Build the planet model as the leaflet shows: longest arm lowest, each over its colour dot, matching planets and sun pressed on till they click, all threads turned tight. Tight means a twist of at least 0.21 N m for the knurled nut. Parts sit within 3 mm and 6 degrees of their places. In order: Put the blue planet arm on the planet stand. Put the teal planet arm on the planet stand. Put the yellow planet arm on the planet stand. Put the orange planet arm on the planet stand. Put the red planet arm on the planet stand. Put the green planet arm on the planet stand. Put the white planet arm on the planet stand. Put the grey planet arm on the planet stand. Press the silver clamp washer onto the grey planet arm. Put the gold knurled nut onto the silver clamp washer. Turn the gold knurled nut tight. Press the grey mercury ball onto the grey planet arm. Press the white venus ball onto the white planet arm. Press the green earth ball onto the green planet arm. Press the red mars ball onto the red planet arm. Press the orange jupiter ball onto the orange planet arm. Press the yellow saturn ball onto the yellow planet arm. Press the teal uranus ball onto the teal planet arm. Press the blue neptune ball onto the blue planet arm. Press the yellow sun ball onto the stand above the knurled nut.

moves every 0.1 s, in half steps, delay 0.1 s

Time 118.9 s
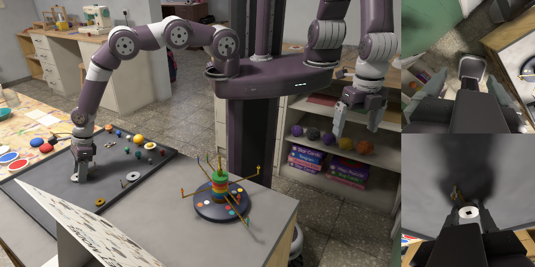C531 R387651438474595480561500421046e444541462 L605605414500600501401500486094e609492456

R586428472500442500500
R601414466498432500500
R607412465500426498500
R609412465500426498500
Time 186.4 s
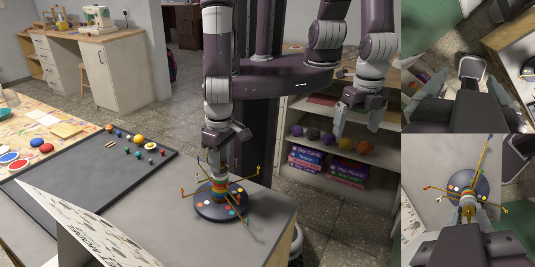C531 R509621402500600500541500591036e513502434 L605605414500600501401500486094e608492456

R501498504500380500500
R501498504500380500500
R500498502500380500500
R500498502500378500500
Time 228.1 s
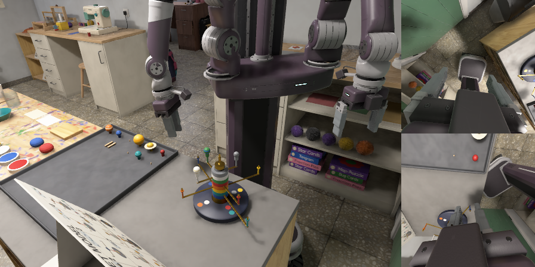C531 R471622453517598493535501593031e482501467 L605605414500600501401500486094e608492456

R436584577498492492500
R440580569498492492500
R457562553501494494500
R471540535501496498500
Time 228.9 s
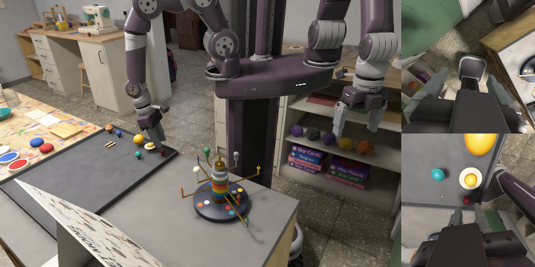C531 R457640468525597492530500595031e463519476 L605605414500600501401500486094e608492456

R501514498
R503530495
R503540495
R505540495
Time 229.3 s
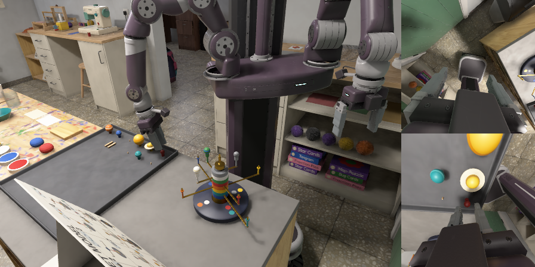C531 R457646467525597492530500595031e461524475 L605605414500600501401500486094e608492456

R503532497
R502520500
R502508501
hold
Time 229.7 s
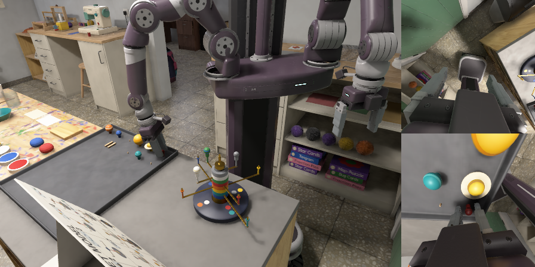C531 R458651467525597492530500595031e459528474 L605605414500600501401500486094e608492456

R500498502
hold
R500498502500500500469
hold
hold
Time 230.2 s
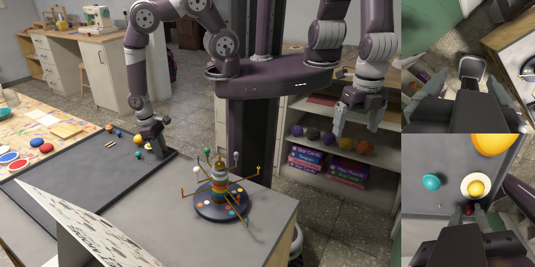C531 R457651467525597492530500595016e459528474 L605605414500600501401500486094e608492456

R502498500
hold
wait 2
R502486501
R502468501
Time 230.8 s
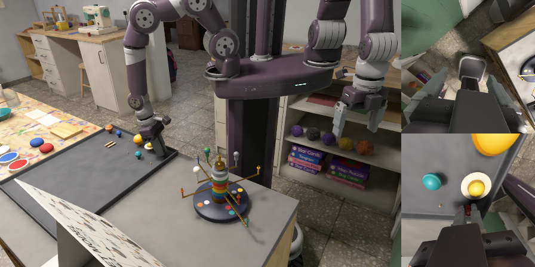C531 R457651467525597492530500595016e459528474 L605605414500600501401500486094e608492456

R501440496
R504418489
R511400467
R520392444
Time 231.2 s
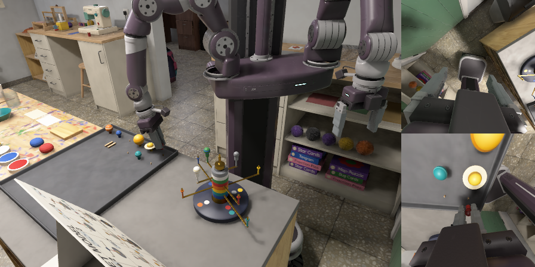C531 R458637465524597492530500595016e466514473 L605605414500600501401500486094e608492456

R528396424
R535406410
R542424398
R550442390
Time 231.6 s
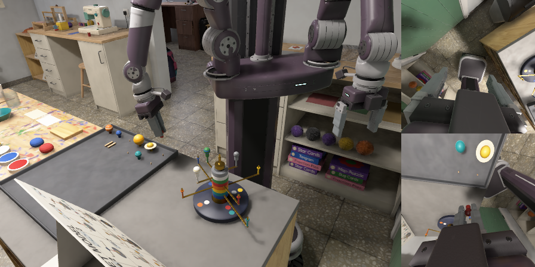C531 R464617449523597493530499595016e480499465 L605605414500600501401500486094e608492456

R558466386
R564486385
R572496387
R577498388
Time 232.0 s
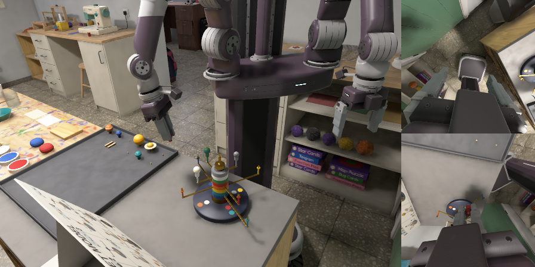C531 R476611425524597494530499595016e489498454 L605605414500600501401500486094e608492456

R583498390
R589498395
R594498400
R599498405
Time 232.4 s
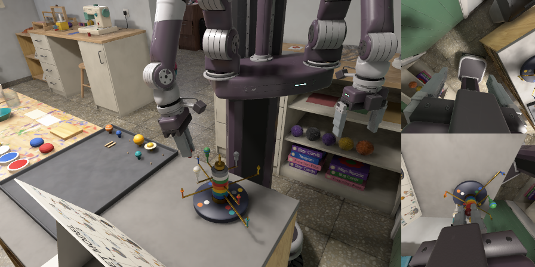C531 R490611406524597494530499595016e496500444 L605605413500600501401500486094e608492456

R597498414
R588500428
R564512450
R540526470
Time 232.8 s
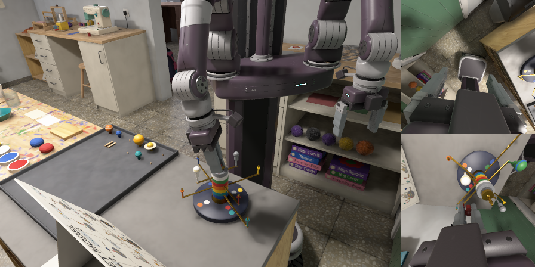C531 R511612386524597493530499595016e508504433 L605605413500600501401500486094e608492456

R520534487
R508530498
R500518502
hold
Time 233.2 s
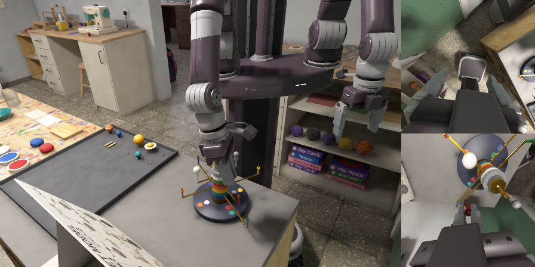C531 R515618384525597493530500595016e508508430 L605605414500600501401500486094e608492456

hold
hold
R512502491
R523504482
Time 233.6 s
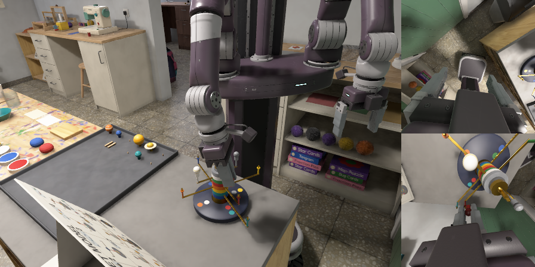C531 R516619383525597492530500595016e509509429 L605605414500600501401500486094e608492456

R524504480
R519504483
R511510493
R504516501
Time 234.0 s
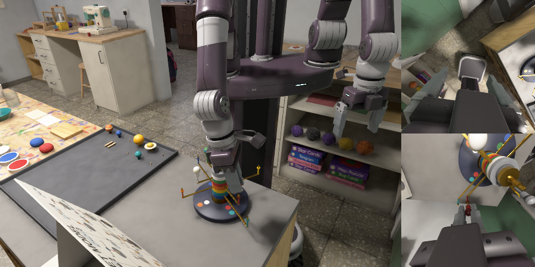C531 R520621379525597493530500595016e511511427 L605605413500600501401500486094e608492456

R500516502
R500512502
hold
hold
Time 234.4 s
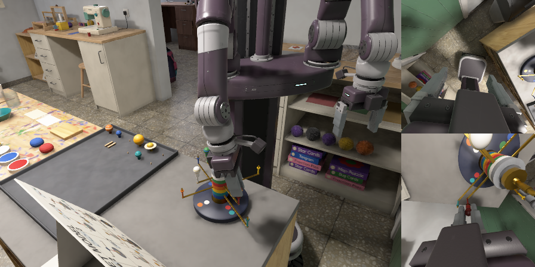C531 R520623379525597492530500595016e511513425 L605605414500600501401500486094e608492456

R500498502
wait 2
R500504502
R500510502
R500514502
